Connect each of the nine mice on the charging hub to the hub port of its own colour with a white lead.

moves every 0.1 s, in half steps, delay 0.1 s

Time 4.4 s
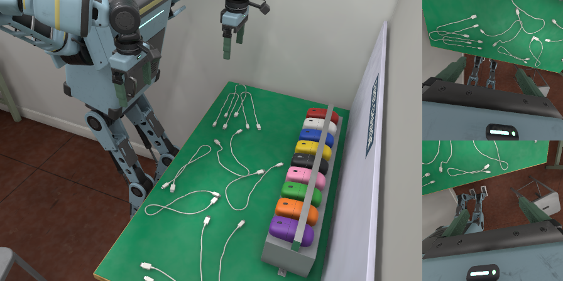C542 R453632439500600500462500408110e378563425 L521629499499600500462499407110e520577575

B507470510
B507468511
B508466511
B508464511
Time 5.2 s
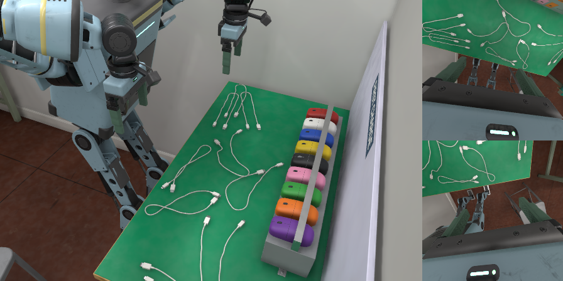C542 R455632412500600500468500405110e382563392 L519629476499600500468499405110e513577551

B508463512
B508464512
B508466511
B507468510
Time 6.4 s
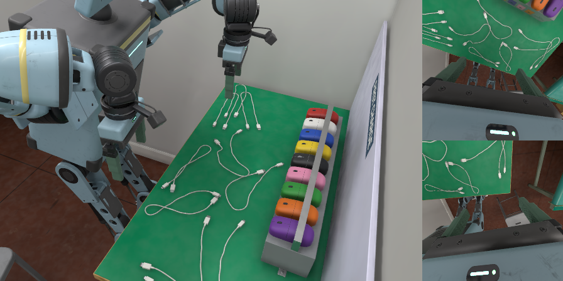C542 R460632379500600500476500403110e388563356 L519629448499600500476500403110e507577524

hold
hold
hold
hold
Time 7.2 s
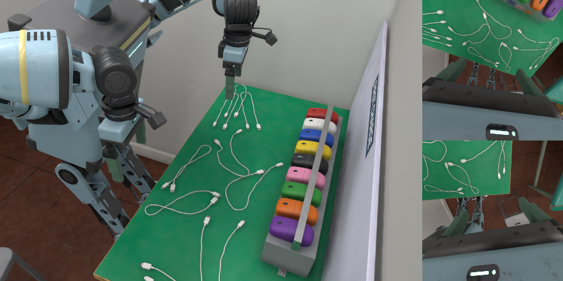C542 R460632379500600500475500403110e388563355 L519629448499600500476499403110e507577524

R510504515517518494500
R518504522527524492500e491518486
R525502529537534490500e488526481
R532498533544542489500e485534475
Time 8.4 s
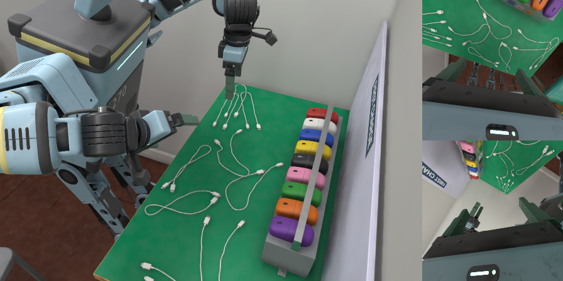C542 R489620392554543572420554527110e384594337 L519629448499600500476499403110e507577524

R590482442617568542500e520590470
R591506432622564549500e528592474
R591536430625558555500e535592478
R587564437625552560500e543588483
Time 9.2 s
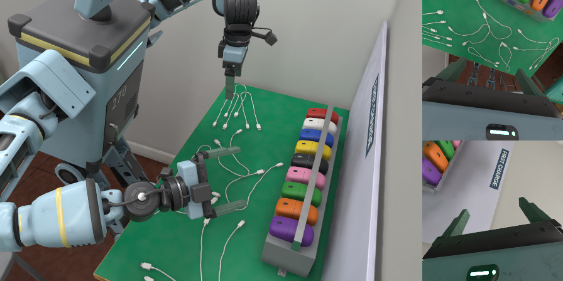C542 R525641371594511534500405532110e402631330 L519629448499600500476500403110e507577524

R527656547588532578500e567554508
R509644561574530576500e564546511
R492634572560526573500e561540514
R478620576549522571500e560534515
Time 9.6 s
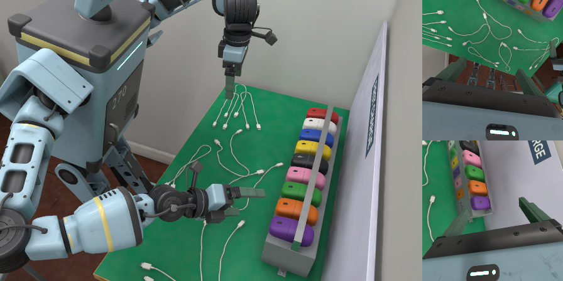C542 R530674381585544529552422467110e416642333 L519629448499600500476500403110e507577524

R470602576539518567500e557526515
R461590573530514561500e551522516
R457572566521512556500e547518517
R455558559516510550500e541514514
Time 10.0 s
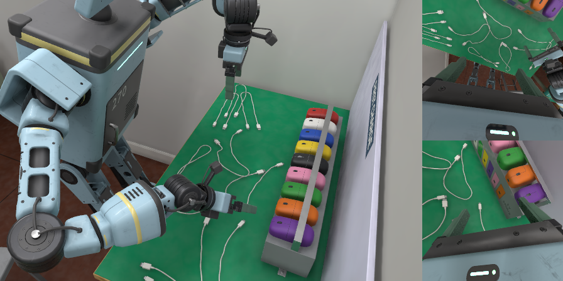C542 R523695397561571535574465442110e427647336 L519629448499600500476500403110e507577524

R458548551511508544500e536510515
R462538541507506537500e530508512
R468524531504506528500e524504509
R474520522502504521500
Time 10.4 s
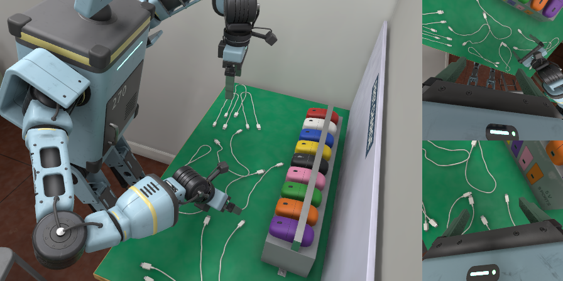C542 R514704407539584538577493436110e433649339 L519629448499600500476499403110e507577524

R483510515502502513500
hold
R499502501
hold
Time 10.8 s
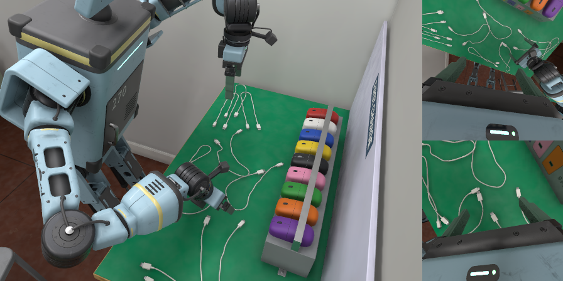C542 R511706410533587538576500435110e435649339 L519629448499600500476499403110e507577524

hold
L501502501500500500460
L506514503500500500460
L513528504500498497460
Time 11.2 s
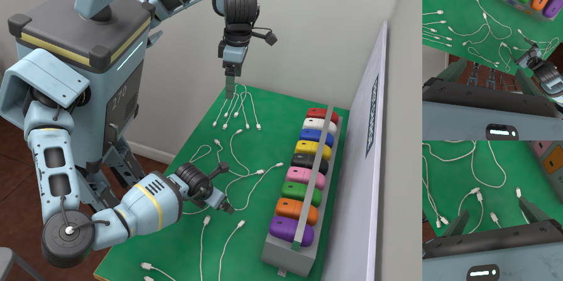C542 R511707410533586538576500435110e435649339 L519629448499600500476499403093e507578524

L527554506500494494460
L537574510498490490460
L543588513497486489472e517528511
L543590513497486486500e514526511
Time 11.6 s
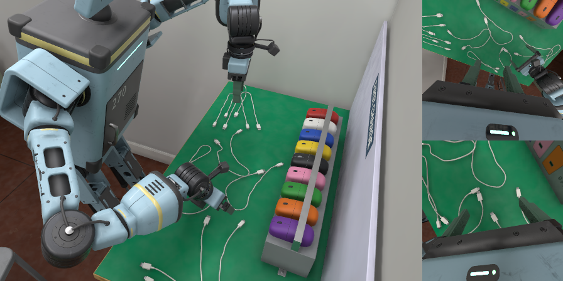C542 R511707410533586538576500435110e435649339 L525642450504600499481500402036e511583526

L543594513498484484500e516532507
L541594512498484484500e514532500
L541594512498484484500e513530495
L541592512500484483500e511532491
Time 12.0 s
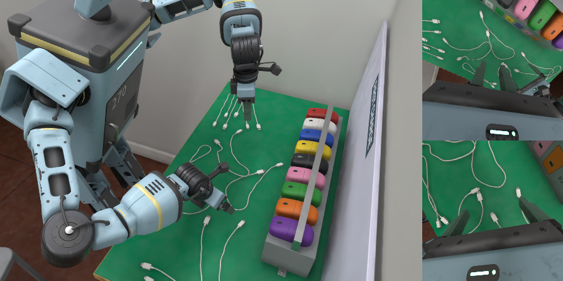C542 R511707410533586538576500435110e435649339 L534663452515599499493500400029e514590527

L539592512500482483500e511534486
L537588510499480480500
L534594510501480482500
L534590510502480480500
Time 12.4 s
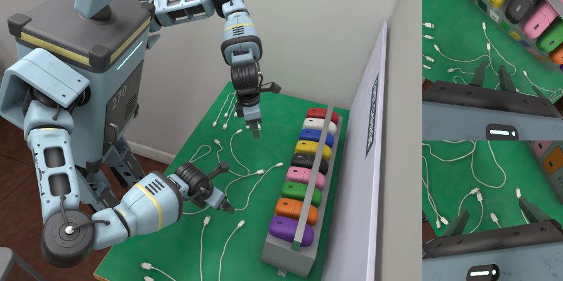C542 R511707410533587538576500435110e435649339 L542683455527596502507500400029e516598522

L531590510502480480500
L527588509504478479500e506564467
L523582508505476477500e503574470
L517578505505476477500e501582470
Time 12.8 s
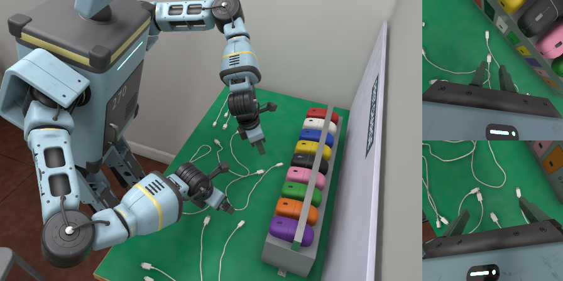C542 R511707410533586538576500435110e435649339 L548702457540591510523501403029e517612515

L513568504504480482500e496576475
L507562504504486487500e494574483
L506542503503492491500e494552489
L501530501501496496500
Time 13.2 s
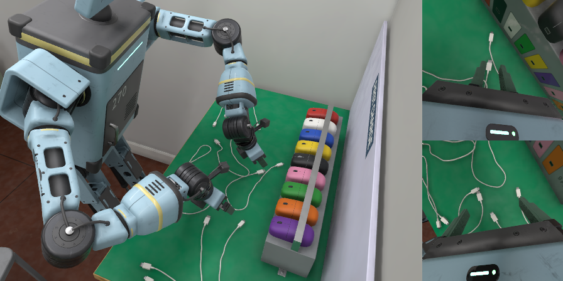C542 R511706409533586538576500435110e435649339 L550716458549585519536500407029e516627511

L500516500
hold
hold
hold
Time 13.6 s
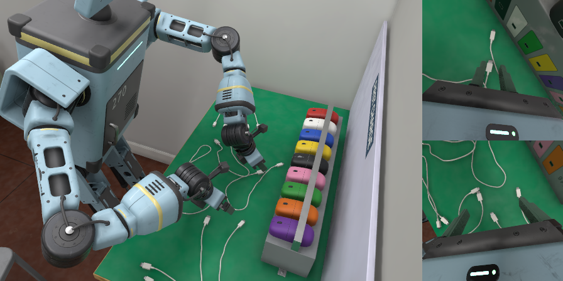C542 R511707410533586538576500435110e435649339 L551719458549585520537500407029e516628510

L499500501500500500491
L499504501
L500508503500502500500
L499512501
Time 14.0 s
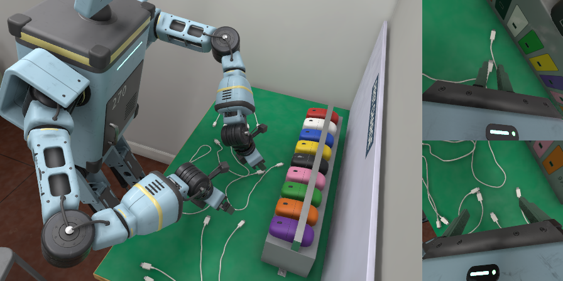C542 R511707410533586538576500435110e435649339 L550720458550585519536500407020e516629510

L499512501500502500500
L499512501500502500500
L500512503500502500500
L500512503500502500500
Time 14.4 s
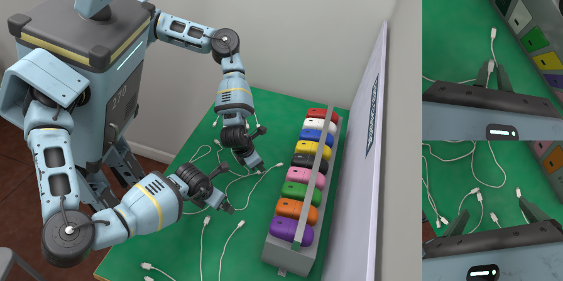C542 R511707410533586538576500435110e435649339 L550723459550585519535500406020e516631511

L499512501500502500500
L499512501500502500500
L499512501500502500500e500514506
L500510500e500520508
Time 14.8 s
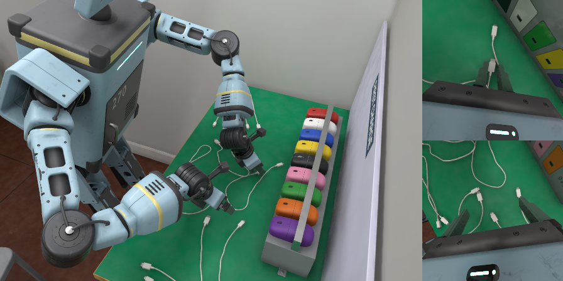C542 R511707410533586538576500435110e435649339 L550725459550585518533500406020e516633511

L500512500e499520507
L500512500e499514504
L500510500
L500510500
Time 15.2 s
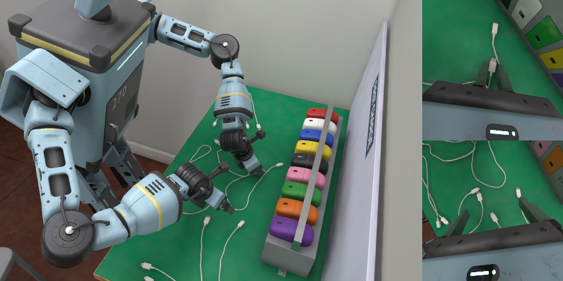C542 R511707410533586538576500435110e435649339 L550728459550585518533500406020e515636512

L500508500
L499508501
R500500500 L500500500
hold
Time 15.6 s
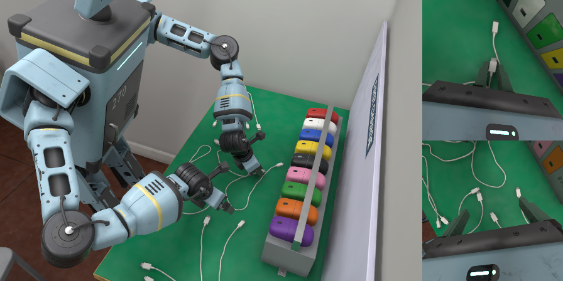C542 R511707410533586538576500435110e435649339 L550728459550585518533500406020e515637512

hold
hold
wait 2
L500500500500500500480
hold
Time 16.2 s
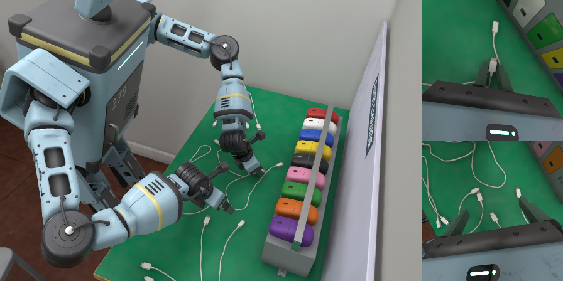C542 R511706410533586538576500435110e435649339 L550728459550585518533500406019e515637512

hold
hold
hold
hold
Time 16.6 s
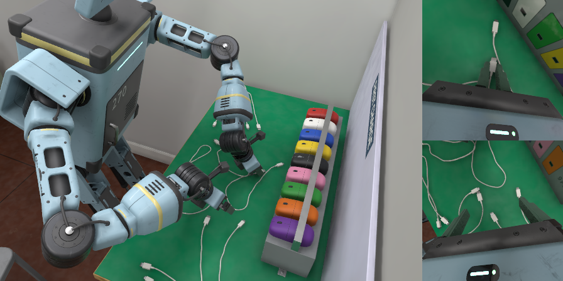C542 R511706410533586538576500435110e435649339 L550728459550585518533500406014e515637512

hold
hold
L502486504500502500500
L504468507500508500500
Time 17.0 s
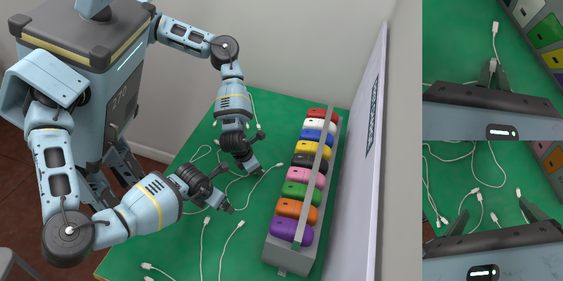C542 R511706410533586538576500435110e435649339 L550728459550585518533500406014e516636512

L512452517500518500500
L519448526500528500500
L529448539501534499500e517444566
L535454547501536499500e513446573
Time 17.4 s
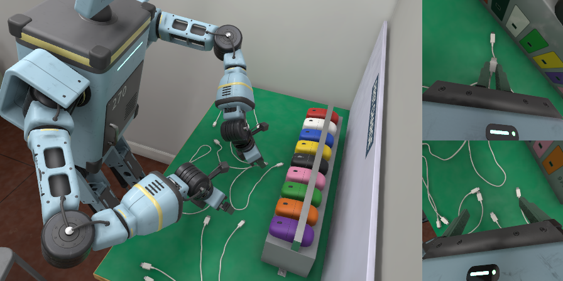C542 R511706410533586538576500435110e435649339 L553718463553584509518500402014e519626524

L543462554501538501500e508460585
L545472557501538501500e503484596
L550480558501536499500
L550492558501536499500e493502587
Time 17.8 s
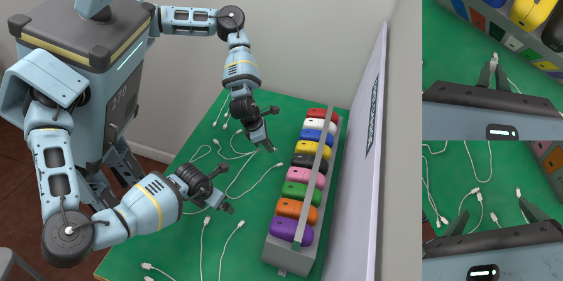C542 R511706410533586538576500435110e435649339 L562710475553584495490500401014e520620543

L552500555500536500500e489512578
L552516549500534500500e489514558
L552532538499524499500e492524529
L545542526501512499500e496540510
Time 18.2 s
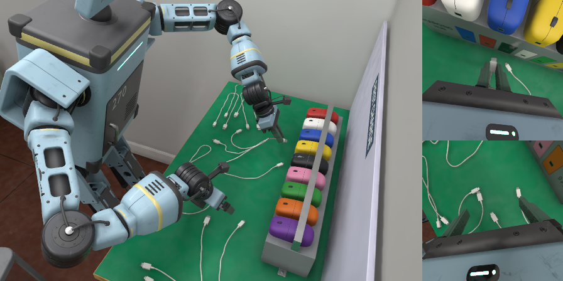C542 R511706410533586538576500435110e435649339 L573712486551584481465500406014e518623555

L529540513e499540499
L514528502500502500500
L507510498
hold
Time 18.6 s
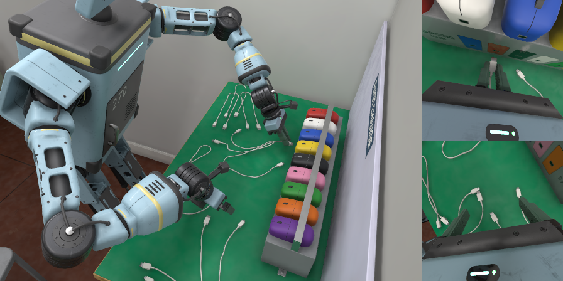C542 R511706410533586538576500435110e435649339 L579719488551584479462500408014e518629554

hold
hold
L504500496
L507500493500498500500
L510500493
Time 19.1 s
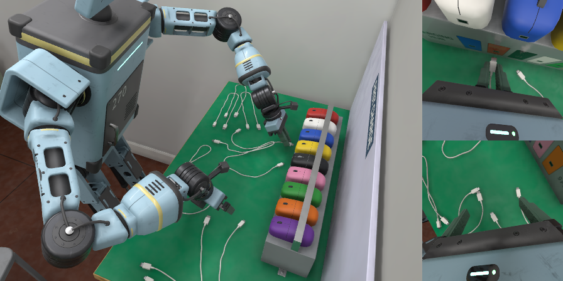C542 R511706410533586538576500435110e435649339 L579719488551584479462500408014e518630553

L511498494
L513498495
L513500495
L514500494
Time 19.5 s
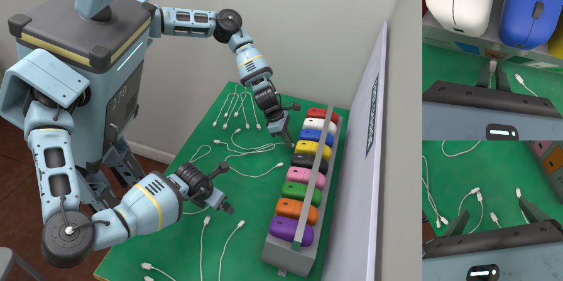C542 R511706410533586538576500435110e435649339 L582719486551584480463500407014e518630551

L515498492
L518500492
L520500491
L522500491
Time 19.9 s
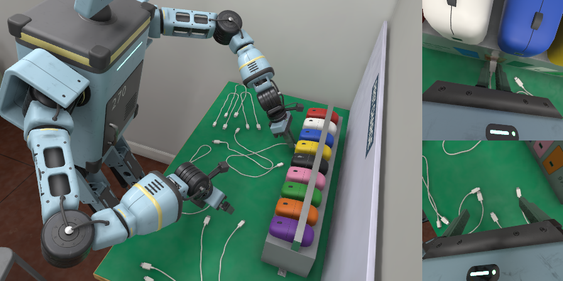C542 R511706410533586538576500435110e435649339 L584719485550584480463500407014e519631548

L524498489
hold
hold
L508500497
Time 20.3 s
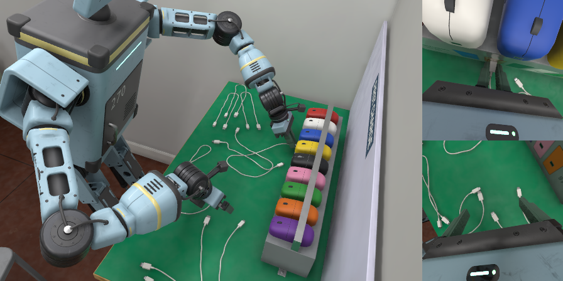C542 R510706410533586538576500435110e435649339 L584719485549585481463500407014e519631548

L496500502e498494514
L493498502
hold
L494498500
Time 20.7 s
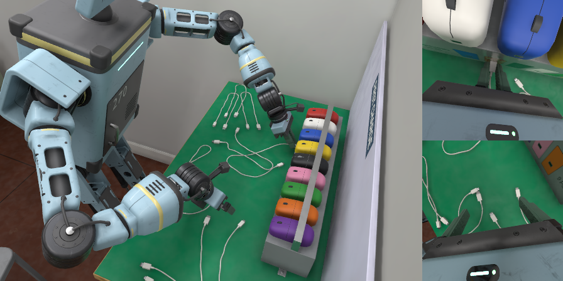C542 R511707409533586538576500435110e435649339 L584719485551584480463500407014e519630549

hold
L499498501500500500500
hold
L499498501
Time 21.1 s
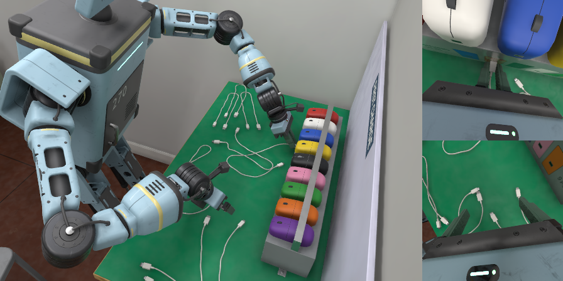C542 R511707410533586538576500435110e435649339 L584719485551583479463500407014e519630549

hold
L500500500
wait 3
R503500500500500500460 L499500501500500500516
R511500497500500500460
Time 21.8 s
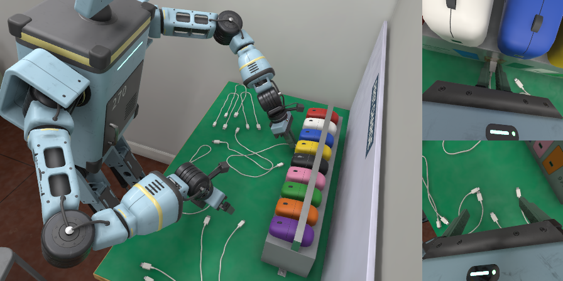C542 R511707410533586538576500435110e435649339 L584719485551583480463500407014e519630549

R527500492499500501460 L499498501500500500514
R550506484497500503460 L492486503
R569512480494500503460 L482472510500502500500
R576526478492498506460 L472462523500510500500
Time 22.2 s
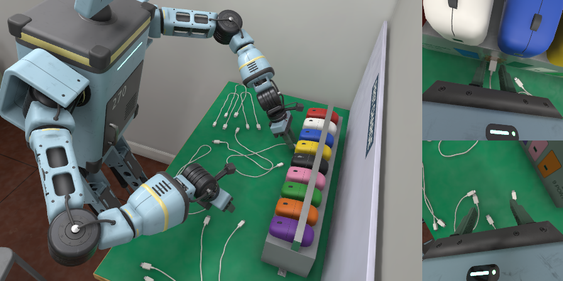C542 R519707407531587537576500435059e441650343 L583717486551583479463500407029e518628552

R572540480490498507500 L464456535501520501500
R553548484492500506500 L464464541501528501500
R531550491493500504500 L469476539500534503500
R513542495 L469488539500536503500e476488560
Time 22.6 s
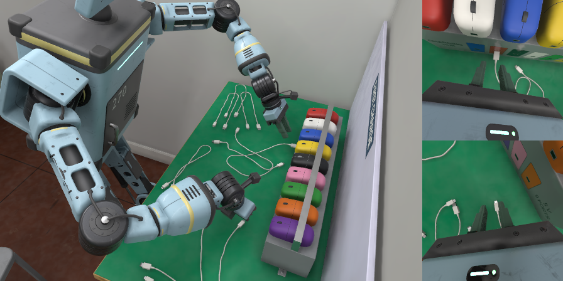C542 R532716404527591532577500436026e451654350 L576709493547584472448500414029e515621566

R504526498 L470490540501536501500e472500562
R501512499 L469498545501536501500e471504560
L469502545501538501500e472502553
L467506546501538501500e470508552
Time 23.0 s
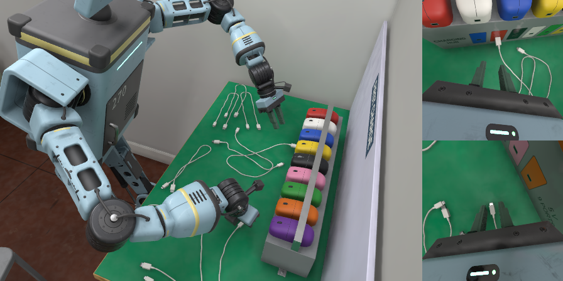C542 R533721403526591531577500436026e452656352 L569707502537584461427500431029e508621578

L469506545501536501500e467518549
L469514545501536501500
L473516543501538501500
L474522539501538501500
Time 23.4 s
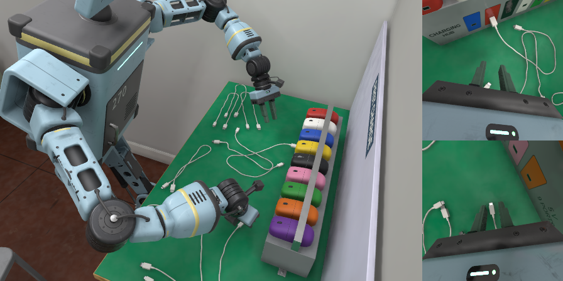C542 R533721403527591531577499436026e452655351 L563709512525584453412500453029e502625587

L476524535500538500500
R500500500 L478528532500538500500
L480532530500536500500
L484536523501532499500
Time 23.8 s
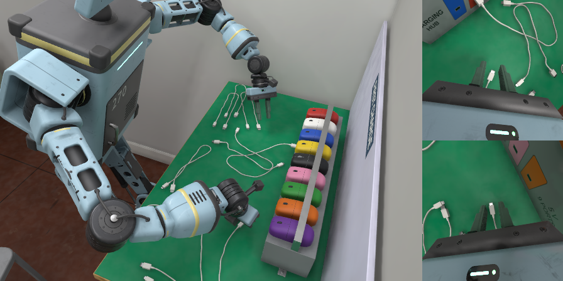C542 R533721403527591531577500436026e452655351 L558714519511585448402500478029e499632590

L488540519501524499500
L493536510500514500500
L497528506500506500500
L499514501e505500494
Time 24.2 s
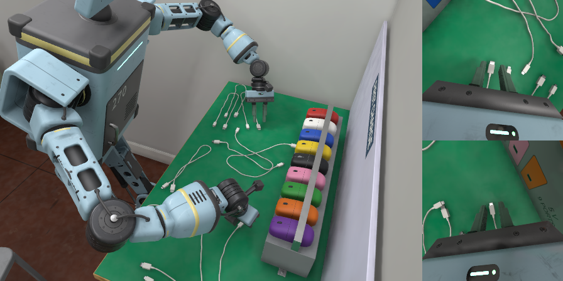C542 R533721403526591531577500436026e452655351 L555722523504585447400500493029e499636589

hold
hold
hold
L500508500500498500500
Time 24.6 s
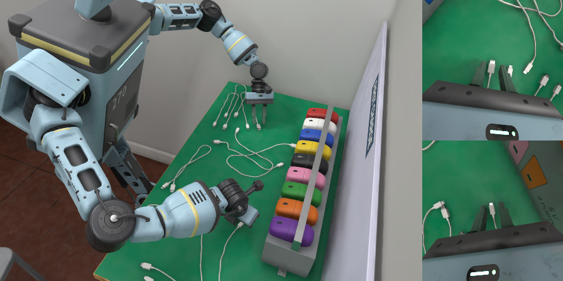C542 R533721403527591531577500436026e452655351 L555723523504585447400500493029e499636589

L501516499500496500500
L501520499
L501518499500498500500
L500516500
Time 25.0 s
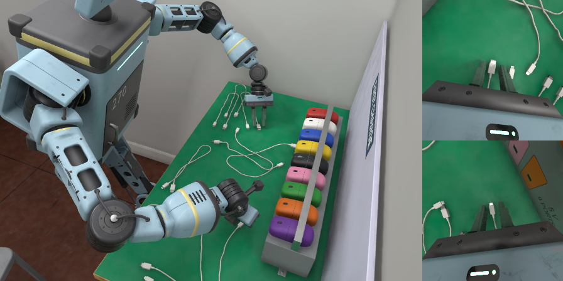C542 R533721403526591531577500436026e452655351 L555727523505585447400500491029e500638588

L499512501
L499510501501500501497
hold
L501510501501500499473
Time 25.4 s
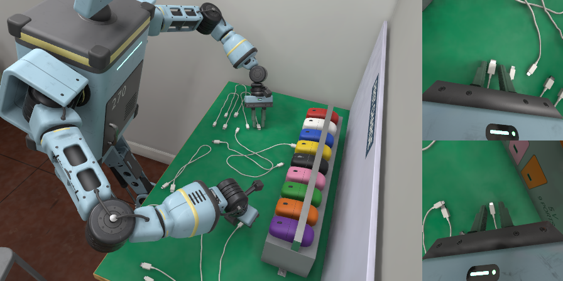C542 R533721403527591531577500436026e452655351 L555727523504585447400499491026e500638587

hold
hold
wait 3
L503502500500500500500
hold
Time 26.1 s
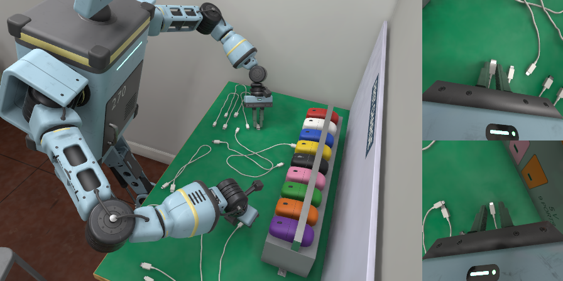C542 R533721403527591531577500436026e452656351 L555727523504585447400499491014e500638588

hold
hold
L500502500
L500500500
hold
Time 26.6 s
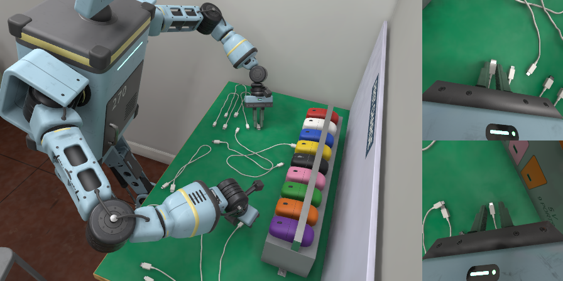C542 R533721403527591531577500436026e452655351 L555727523504585447400499491014e500638588

hold
hold
L500500500500500500510
L500500500500500500509
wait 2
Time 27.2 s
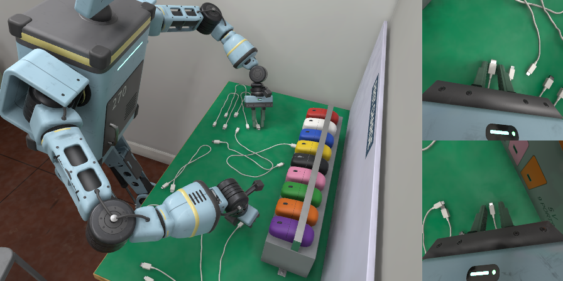C542 R533721403527591531577500436026e452655351 L555727523504585447400499491023e500638588

hold
L502504504
L503506508501498499500
L502508510
L500510508501500499500
L502510507501500499476
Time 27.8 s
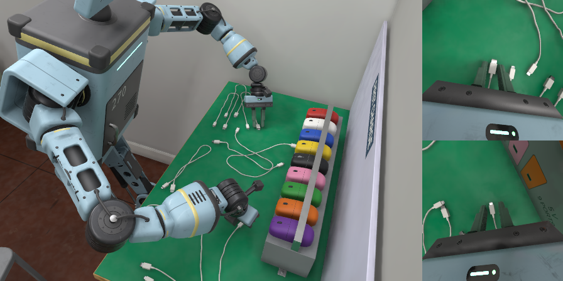C542 R533721403527591531577500436026e452655351 L555727523505584447400500491023e499638588

hold
L506510508
hold
hold
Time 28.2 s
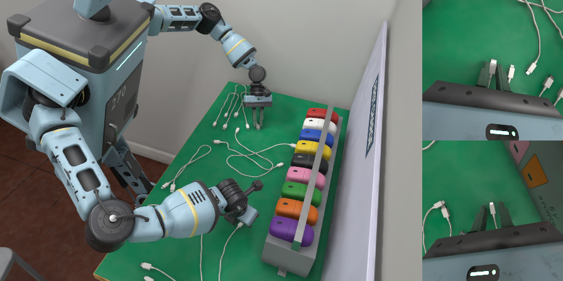C542 R533721403527591531577500436026e452656352 L555727523505584446400499491014e499638588

hold
L507496504501498499500
L509482503501492499500
L510466493500482500500
L511460488500472500500
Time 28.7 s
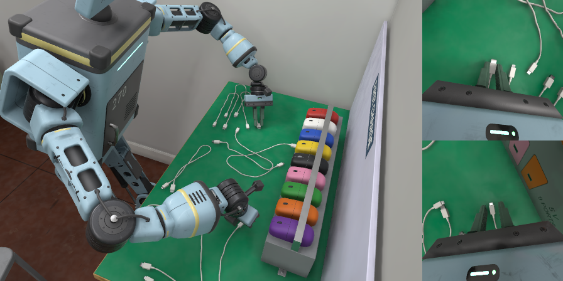C542 R533721403526591531577500436026e452655351 L556725524507585447401500487014e499636590

L517462485500468500500
L521466481500466500500e507466498
L523470478499464499500e514464491
L525472477499464499500
